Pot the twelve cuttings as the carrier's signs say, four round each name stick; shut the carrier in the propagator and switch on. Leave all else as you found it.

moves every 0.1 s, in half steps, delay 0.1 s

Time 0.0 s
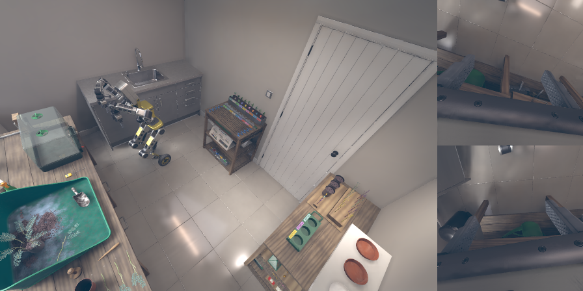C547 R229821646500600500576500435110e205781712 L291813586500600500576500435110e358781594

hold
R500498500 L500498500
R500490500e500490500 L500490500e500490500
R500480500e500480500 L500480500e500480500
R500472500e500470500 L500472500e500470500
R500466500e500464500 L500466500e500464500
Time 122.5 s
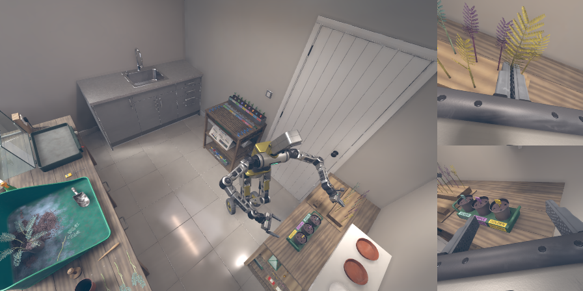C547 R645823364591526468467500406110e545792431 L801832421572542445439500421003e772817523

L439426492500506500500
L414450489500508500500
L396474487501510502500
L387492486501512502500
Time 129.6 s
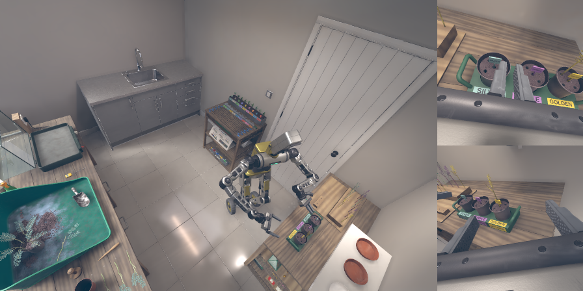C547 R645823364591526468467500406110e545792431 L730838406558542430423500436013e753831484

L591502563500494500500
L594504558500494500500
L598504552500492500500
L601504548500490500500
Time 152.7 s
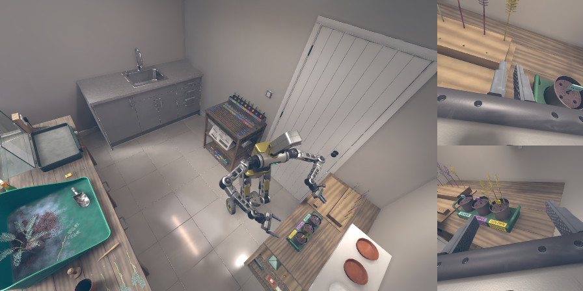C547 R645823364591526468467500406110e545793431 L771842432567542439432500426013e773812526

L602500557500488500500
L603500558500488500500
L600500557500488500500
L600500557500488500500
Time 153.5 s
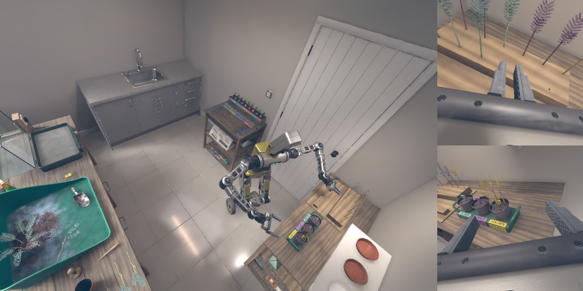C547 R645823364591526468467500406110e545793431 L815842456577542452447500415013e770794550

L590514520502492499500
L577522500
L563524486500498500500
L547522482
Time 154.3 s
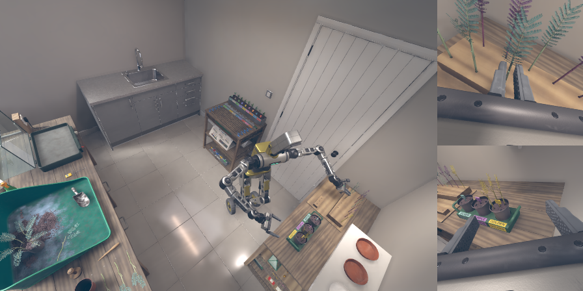C547 R645823364591526468467500406110e545793431 L842849457580543457453500412013e772801543

L500500500
hold
hold
hold
L500500500500500500493
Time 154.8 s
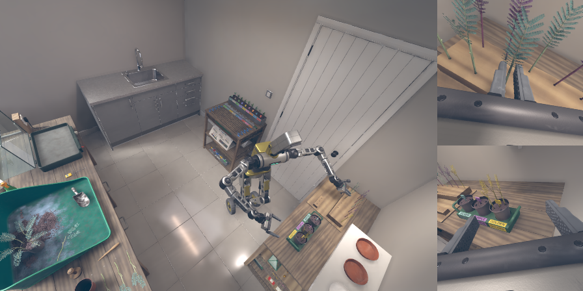C547 R645823364591526468467500406110e545793431 L843849457580542457453500412013e772801543

hold
hold
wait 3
L500498500
L500486500
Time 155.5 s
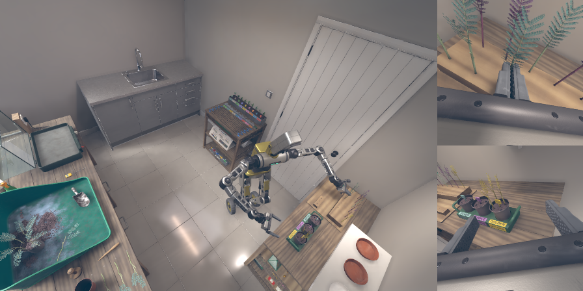C547 R645823364591526468467500406110e545793431 L843849457580542457453500412003e772801543

L500472500
L500452500
L500436500
L496420500
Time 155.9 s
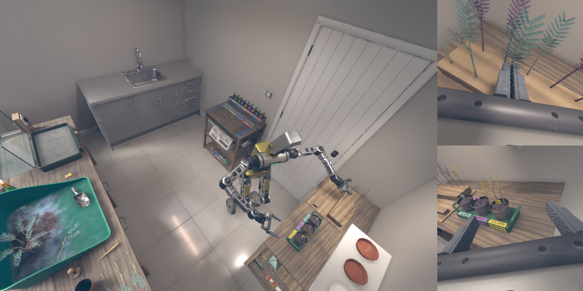C547 R645823364591526468467500406110e545793431 L843843457580542457452500412003e772799544

L487412494
L469414486500502500500
L448426477500506500500
L427448467500508500500
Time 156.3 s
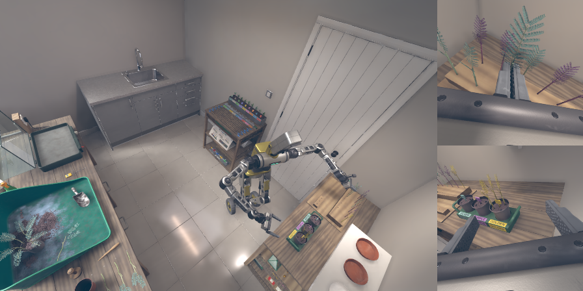C547 R645823364591526468467500406110e545793431 L840826455579543457452500412003e771796547

L408472459500510500500
L400490453500510500500
L397498452500510500500
L395500453500510500500
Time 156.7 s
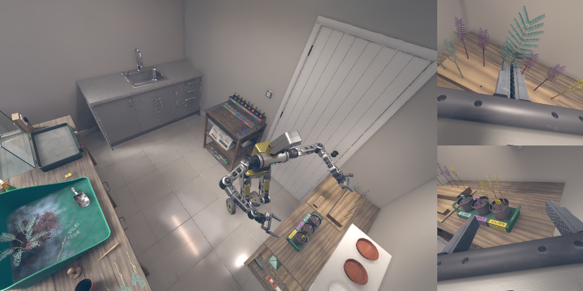C547 R645823364591526468467500406110e545793431 L821818448576543451446500416003e771796546

L395500453500510500500e511516463
L397500452500510500500e512516454
L397502452501512502500e511516446
L395502453501512502500e507524437
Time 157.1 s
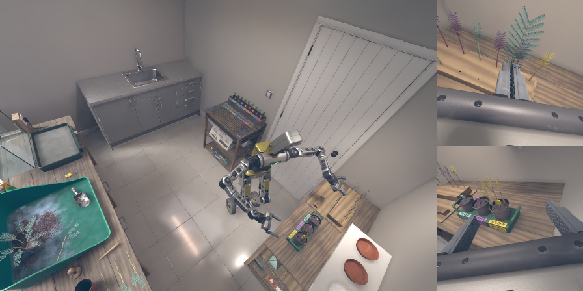C547 R645823364591526468467500406110e545792431 L799818438573542446440500420003e773800538

L396500455500510500500
L396502455500510500500
L395500453500510500500
L395500453500510500500
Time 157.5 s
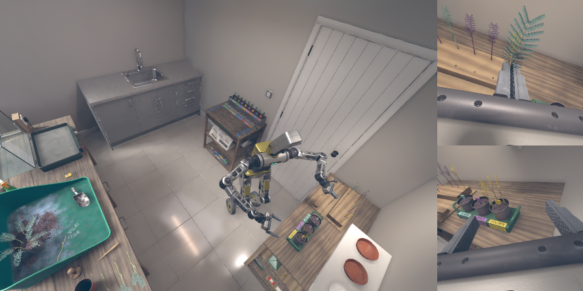C547 R645823364591526468467500406110e545792431 L776818428568543440434500425003e774806523

L396500455501512502500
L396500455501512502500
L400500453500510500500
L420500450500508500500
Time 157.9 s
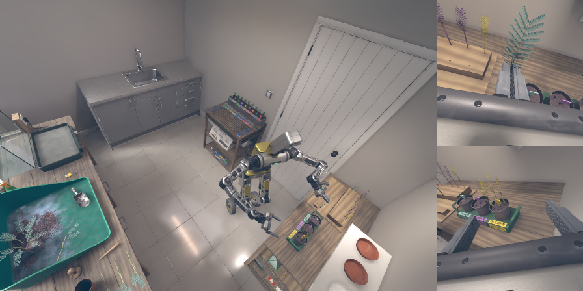C547 R645823364591526468467500406110e545792431 L754818418562544435428500431003e770811503

L446500446500508500500
L489500440
L526502434
L540502439500502500500
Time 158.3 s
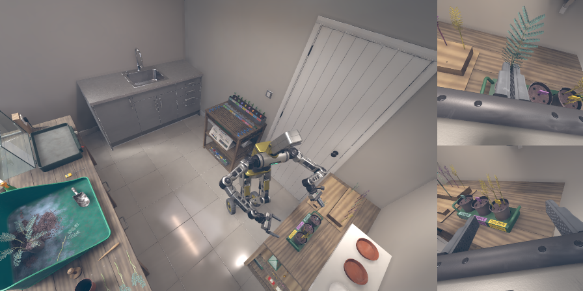C547 R645823364591526468467500406110e545792431 L742818407559543432425500434003e764813488

L539506452
L526522473
L513538489
L506538498
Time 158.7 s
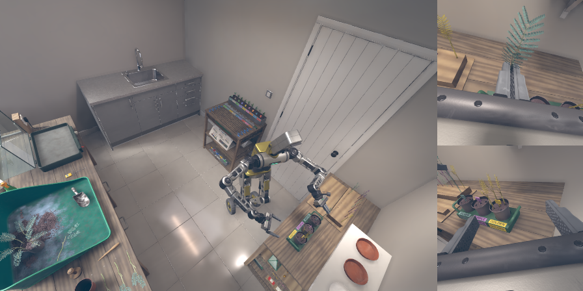C547 R645823364591526468467500406110e545792431 L749820396559544432424500435003e763813487

L502526499
L500512500
hold
hold
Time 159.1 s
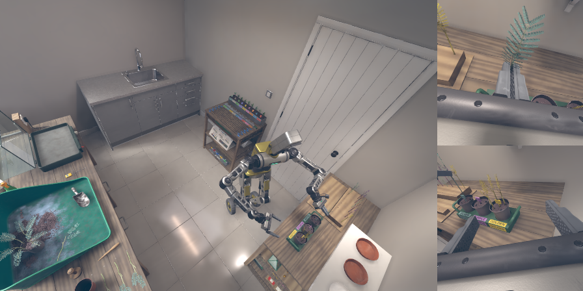C547 R645823364591526468467500406110e545792431 L750826396559543432424500435003e763816488

L498510501
L499518503
L501524502
L500526500
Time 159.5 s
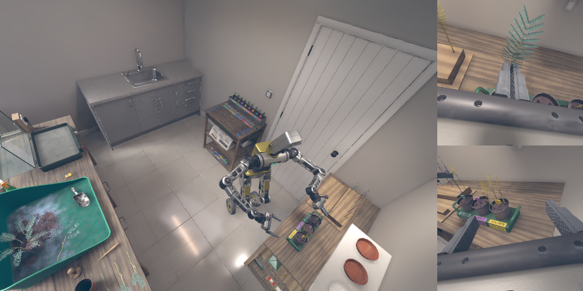C547 R645823364591526468467500406110e545792431 L750828396559544432424500435003e763817488

L500532500
L500540500
L500548500
L500552500
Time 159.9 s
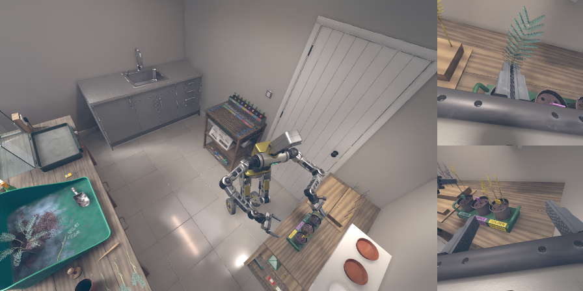C547 R645823364591526468467500406110e545792431 L750836396559543432424500435003e762820489

L500550500
L500546500
L500534500
L500522500
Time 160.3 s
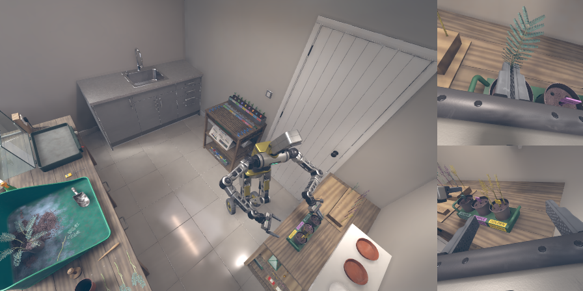C547 R645823364591526468467500406110e545792431 L750846396559544432424500435003e761824491

L500510500
hold
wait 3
L500502500500500500510
hold
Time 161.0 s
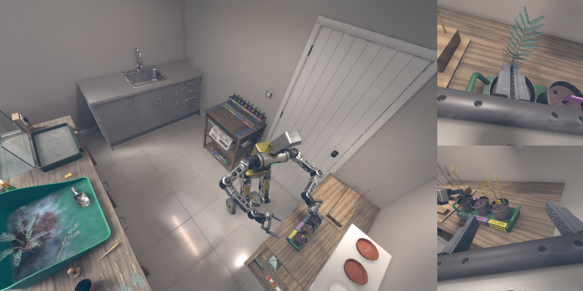C547 R645823364591526468467500406110e545792431 L750848396559543432424500435003e761825491

hold
hold
hold
L500498500
L495496504
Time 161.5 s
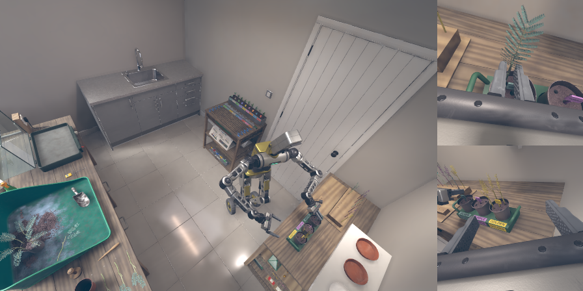C547 R645823364591526468467500406110e545792431 L750849396559543432424500435013e761825491

L488490513e504490500
L477482528
L462470545
L458466557
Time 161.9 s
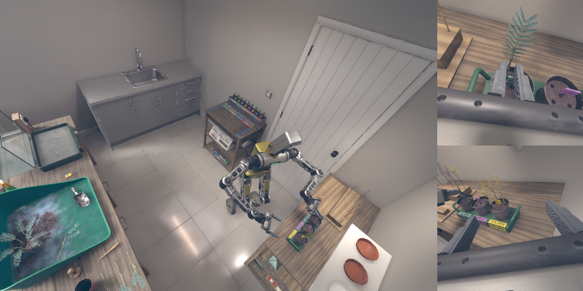C547 R645823364591526468467500406110e545792431 L746846400559543432424500435013e762824492

L467464563500498500500
L497472563500496500500
L539484562500492500500
L573496559500488500500
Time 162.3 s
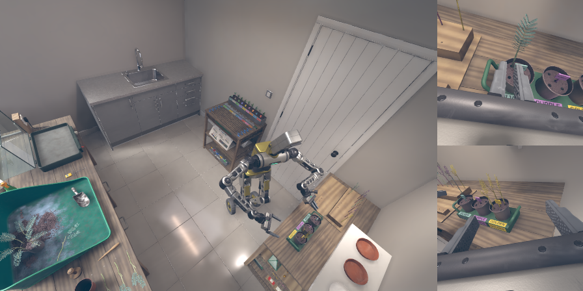C547 R645823364591526468467500406110e545792431 L742839414560543432425500434013e764822495

L590502559500488500500
L597504561500488500500
L601502561500488500500
L601502559500488500500
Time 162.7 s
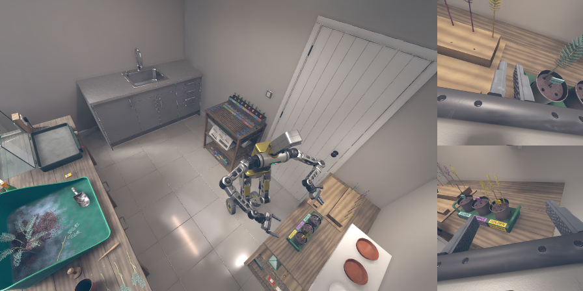C547 R645823364591526468467500406110e545792431 L762839427565543438431500427013e771817513

L599502560500488500500
L599504560500486500500
L599504560500486500500
L599502560500488500500
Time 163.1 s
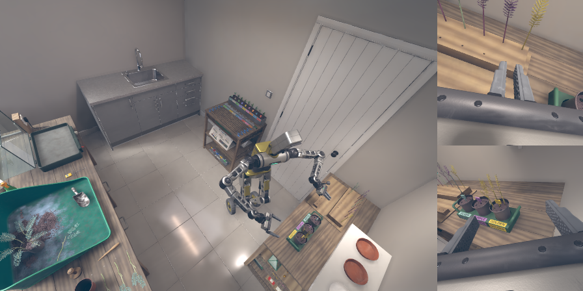C547 R645823364591526468467500406110e545792431 L783840439571543444438500421013e773807533

L600502562500488500500
L600502562499488498500
L599504560501488497500
L599504560502488499500
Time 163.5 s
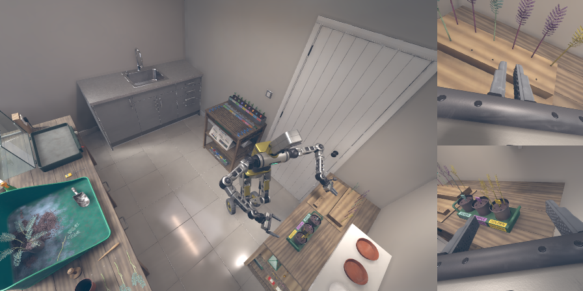C547 R645823364591526468467500406110e545792431 L805841452576542451446500416013e771797547

L599504560500486500500
L597502561500486500500e490488523
L597502561500488500500
L597504554500490500500
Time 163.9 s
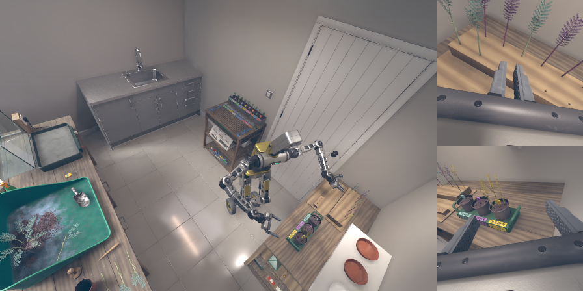C547 R645823364591526468467500406110e545792431 L826841465580543458454500411013e768791553

L594512542500490500500
L589518523500492500500
L577522504
L563524490500498500500
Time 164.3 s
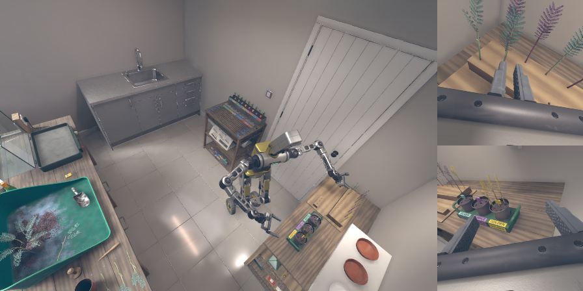C547 R645823364591526468467500406110e545792431 L846844472583543463459500409013e769792552

L547522484
L534518482
L525514486
L516508492
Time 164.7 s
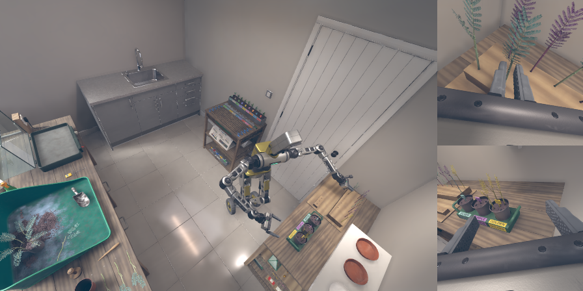C547 R645823364591526468467500406110e545792431 L856848469583543464460500408013e771798545

hold
hold
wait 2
L500500500500500500493
hold
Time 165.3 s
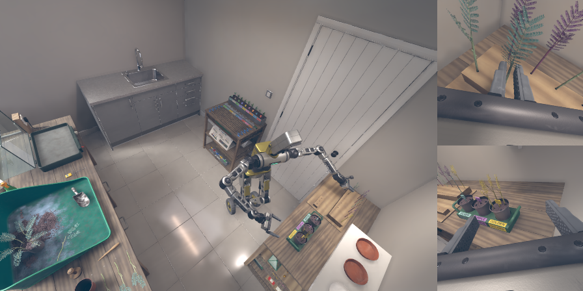C547 R645823364591526468467500406110e545792431 L857849469583543464460500408013e772800543

hold
hold
hold
hold
L500498500
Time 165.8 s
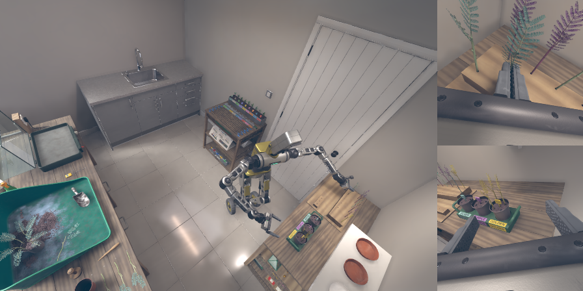C547 R645823364591526468467500406110e545792431 L857849469583543464460500408003e772800543

L500488500
L500472500
L500450500
L500434500
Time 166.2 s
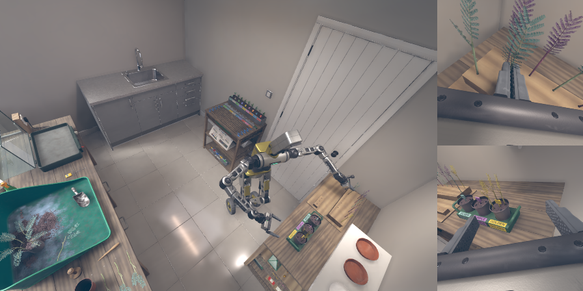C547 R645823364591526468467500406110e545792431 L857845469583543464460500408003e772799544

L495420498
L489412494
L470416484500504500500
L449426475500506500500
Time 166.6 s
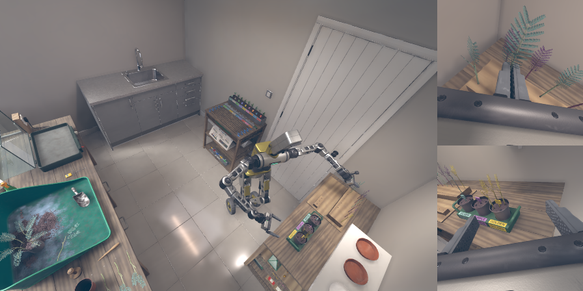C547 R645823364591526468467500406110e545792431 L855828468583543463460500408003e771796547

L425450463500508500500
L408472452500508500500
L401490446500510500500
L400498447500510500500
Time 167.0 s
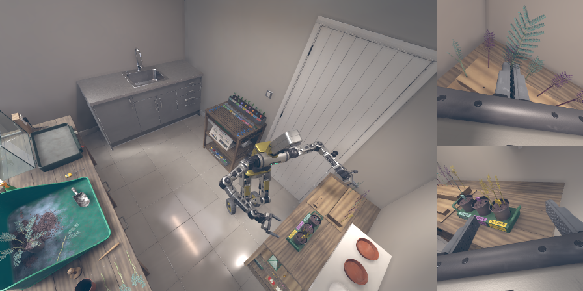C547 R645823364591526468467500406110e545792431 L838818459580543459454500411003e770793550

L400502447500510500500
L400500447500512500500
L400500447500512500500
L398500448500510500500
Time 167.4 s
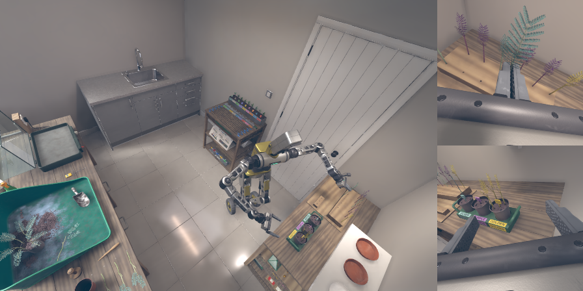C547 R645823364591526468467500406110e545792431 L816818448577542452447500415003e771795547

L398502448501510502500
L400500447501510502500e514528443
L400500447500512500500e510524434
L397500446500512500500e507528426
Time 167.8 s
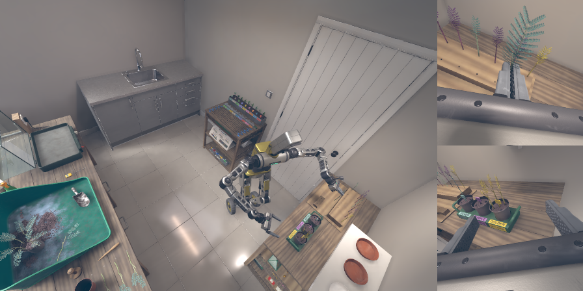C547 R645823364591526468467500406110e545792431 L794818437573543447441500419003e773801537

L398502448500510500500
L398502448500510500500
L398500448500510500500
L398500448501510502500
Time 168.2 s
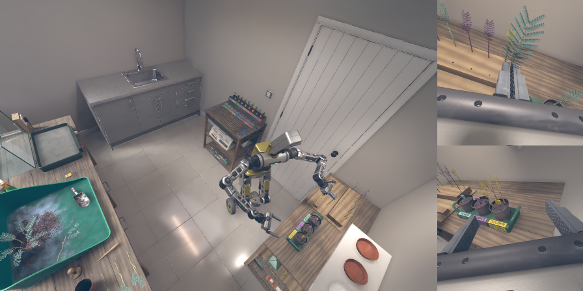C547 R645823364591526468467500406110e545792431 L772818426568543441435500424003e774807520

L400500447501512502500
L400500447500512500500
L398500448500510500500
L400502449500510500500
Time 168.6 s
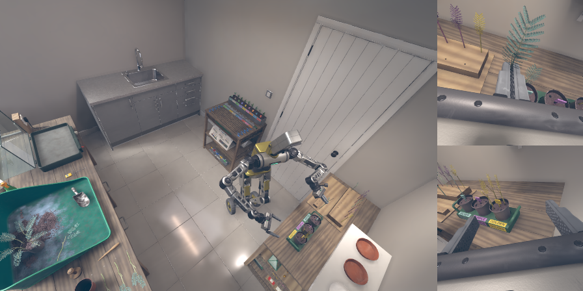C547 R645823364591526468467500406110e545792431 L750818415563543436429500430003e769813499

L417500447500510500500
L443500443500508500500
L483500436500506500500
L520500432
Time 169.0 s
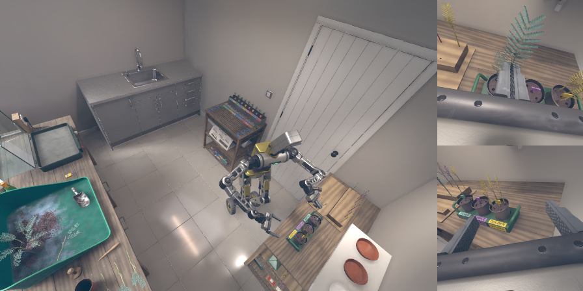C547 R645823364591526468467500406110e545792431 L735818403559544432425500434003e759815482

L539502440
L541506452
L528522472
L513536489
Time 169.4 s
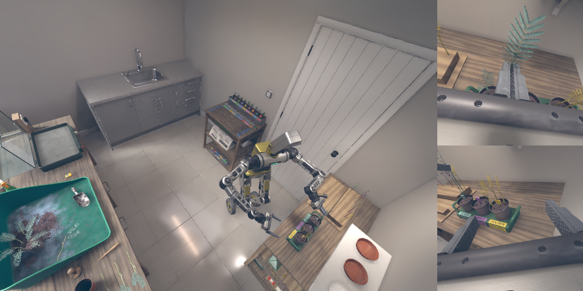C547 R645823364591526468467500406110e545792431 L742819391559544432424500435003e757814479

L504536499
L502526499
L500514500
hold
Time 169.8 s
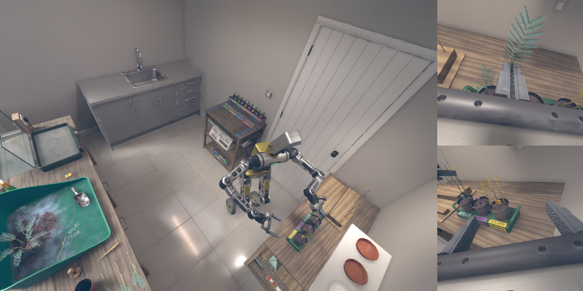C547 R645823364591526468467500406110e545792431 L742826391559543432424500435003e758817480

hold
hold
L500508500
L501518502
L501524502
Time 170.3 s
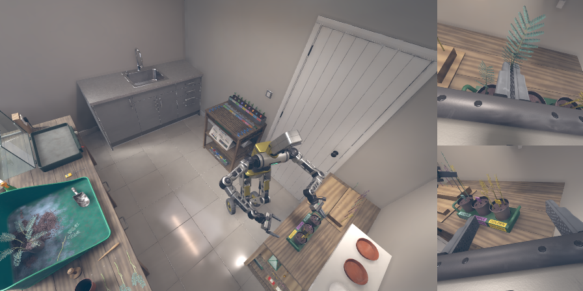C547 R645823364591526468467500406110e545792431 L742827391559544432424500435003e758817481

L500526500
L499534498
L500540500
L500546500
